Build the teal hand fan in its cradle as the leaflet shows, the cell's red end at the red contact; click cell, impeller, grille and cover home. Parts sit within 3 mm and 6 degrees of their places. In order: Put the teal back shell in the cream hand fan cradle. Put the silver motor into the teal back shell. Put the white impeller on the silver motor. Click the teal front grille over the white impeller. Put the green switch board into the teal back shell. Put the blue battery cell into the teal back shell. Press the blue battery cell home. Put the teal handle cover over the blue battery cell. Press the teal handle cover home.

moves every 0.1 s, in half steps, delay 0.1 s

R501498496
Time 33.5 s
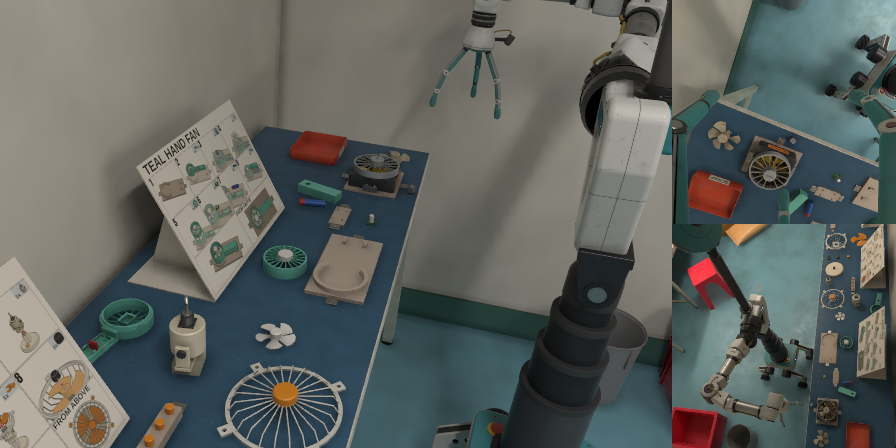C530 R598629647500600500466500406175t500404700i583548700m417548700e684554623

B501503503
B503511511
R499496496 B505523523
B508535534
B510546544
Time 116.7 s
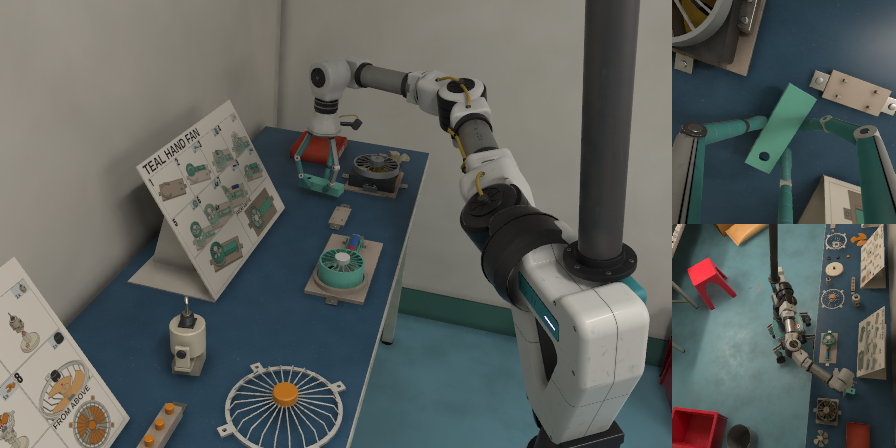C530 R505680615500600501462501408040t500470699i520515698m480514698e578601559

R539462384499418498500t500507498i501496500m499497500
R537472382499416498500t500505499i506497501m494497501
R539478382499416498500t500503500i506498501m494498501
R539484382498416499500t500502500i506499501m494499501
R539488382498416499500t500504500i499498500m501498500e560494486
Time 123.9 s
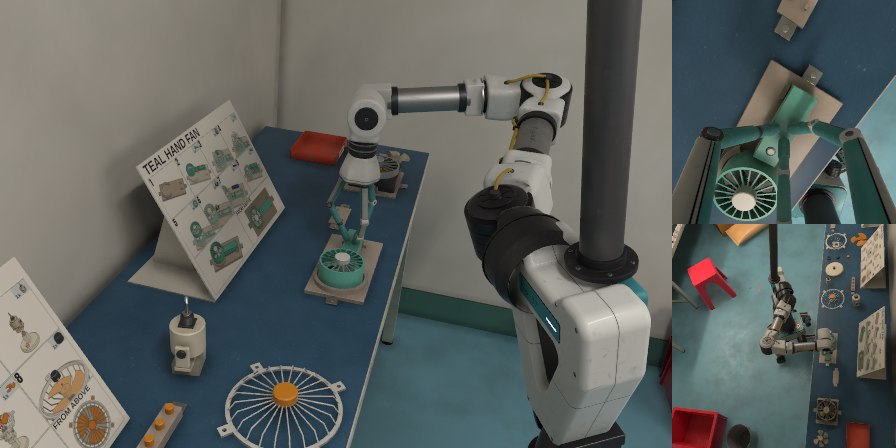C530 R524679547500600500597500477011t500488699i510506699m490506699e613594550

R501514498
R502518499
R502522499
R502526499i499500500
Rt500506498i493496498m507496498
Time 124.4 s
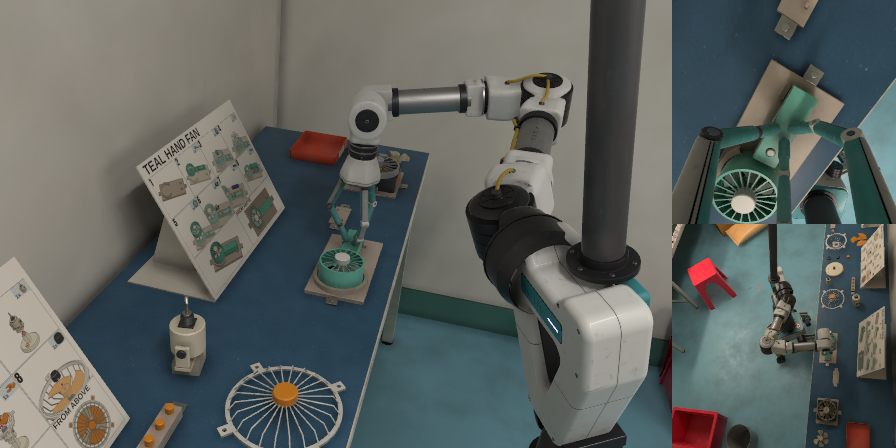C530 R524680547500600500597501477011t500488699i511506699m490506699e613594550

Rt500512496i485491494m515491494
R502516499t500519493i476486490m524486490
R502504501t500519492i477487488m526484488
R506498500t500515495i481489491m520488491
R504494499t500512496i484492493m516491493
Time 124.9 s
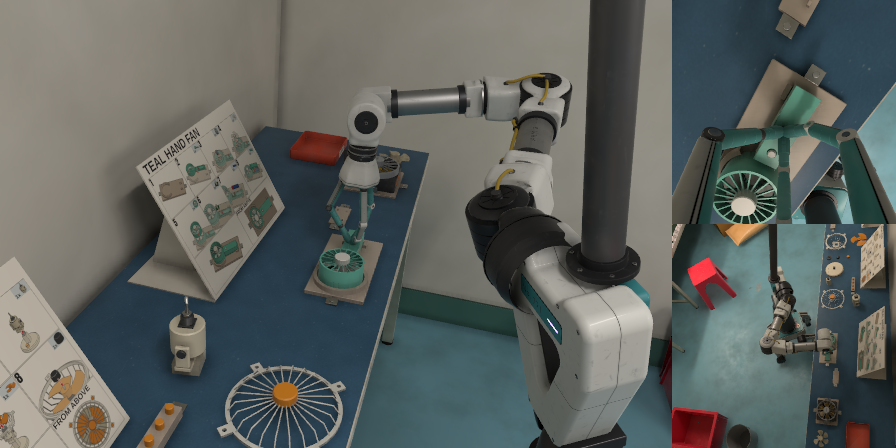C530 R524681547500600500597500477000t500494696i504501696m496502696e613595550

R504492499t500509498i487494495m513493495
Rt500507498i490495496m510494496
Rt500504499i493497498m506496498
Rt500494503i506505503m493504503
Rt500494503
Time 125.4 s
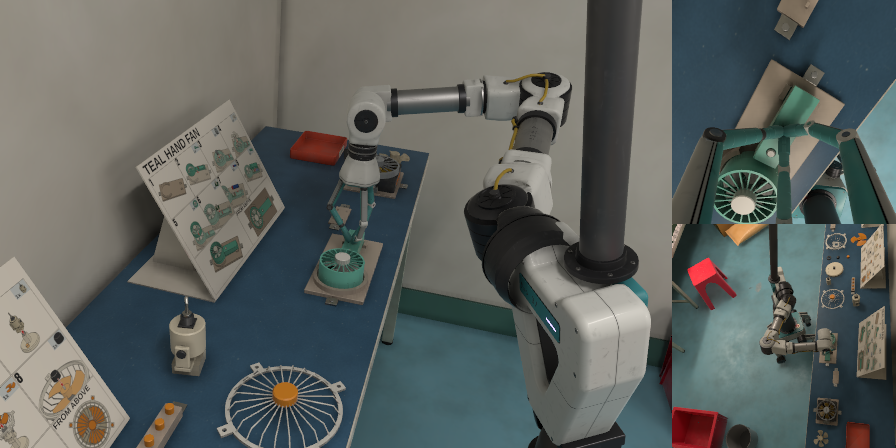C530 R524680547500600500597500477000t500494697i505502697m496503697e613594550

hold
R502494499t500495501i504502501m495503501
R502474499t500491501i506503501m493504501
R503446497t500491500i505503500e504498499
R507410491t500496500i503502500m497501500e507492496
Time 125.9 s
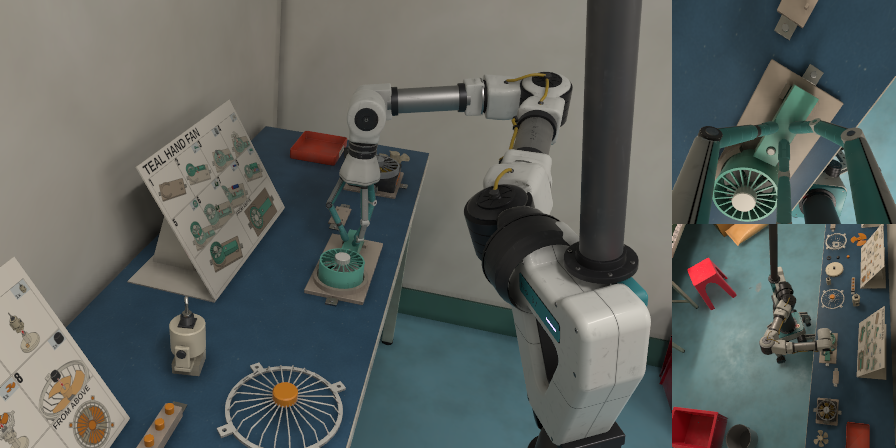C530 R524678547500600500597500477019t500483700i513508700m486508700e613594550

R511386484i502501500m499500500e510486493
R520376472t500495500i506503500m495503500e516480488
R528384460t500489500i511506500m490506500
R532414453t500485500i514508500m486508500
R532450453t500484500i515509500m485509500
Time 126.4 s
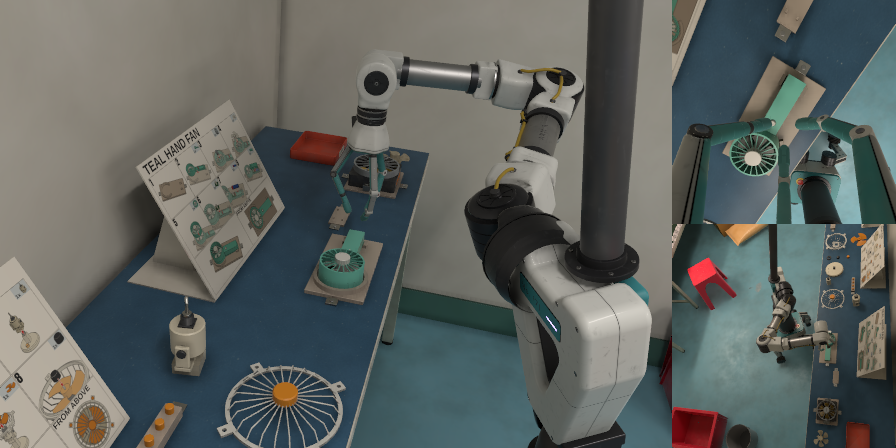C530 R528656542500600500597500477046t500470700i525514700m475514700e617590547

R524476465t500484500i515509500m485509500
hold
R509496490t500494500
hold
R503498497
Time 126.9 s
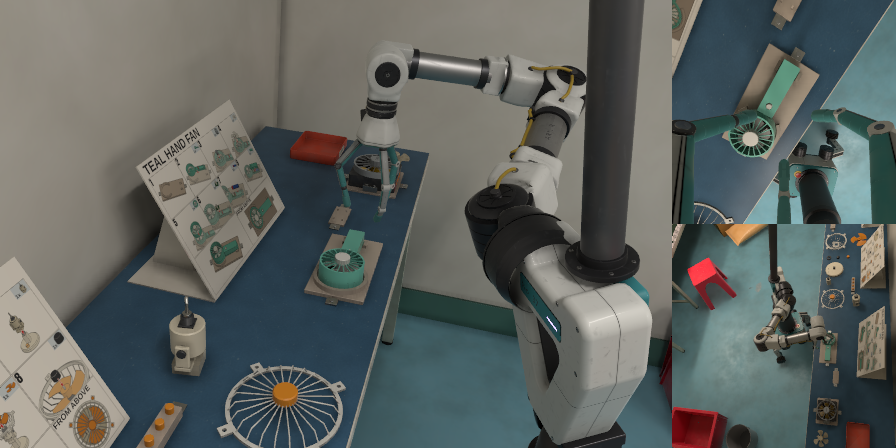C530 R530654538500600500597500477079t500454700i540523700m460523700e620589546

hold
hold
hold
hold
hold
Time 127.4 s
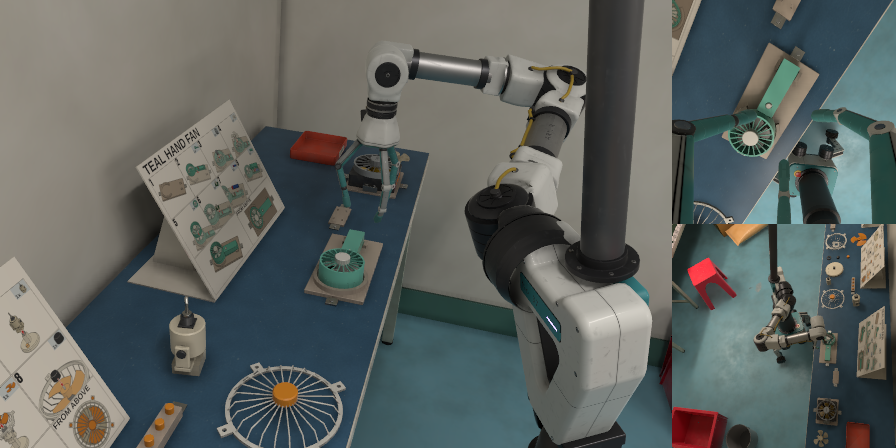C530 R531654538500600500597500477079t500454700i540523700m460523700e620589546

hold
hold
hold
hold
hold
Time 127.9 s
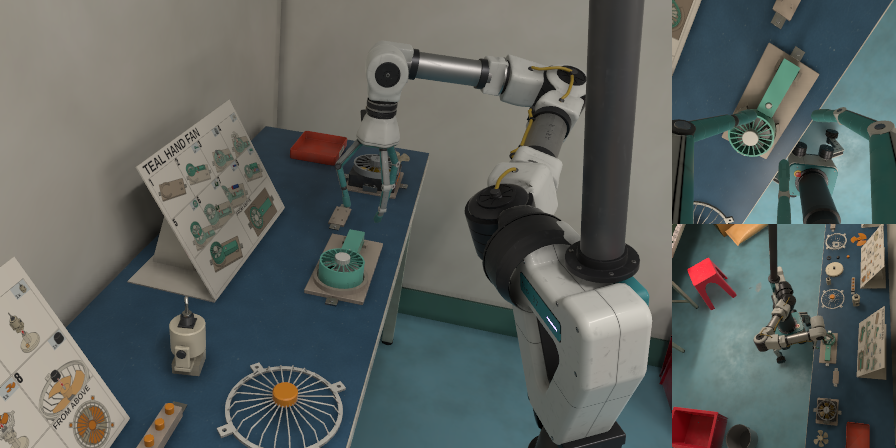C530 R531654538500600500597500477079t500454700i540523700m460523700e620589546

done
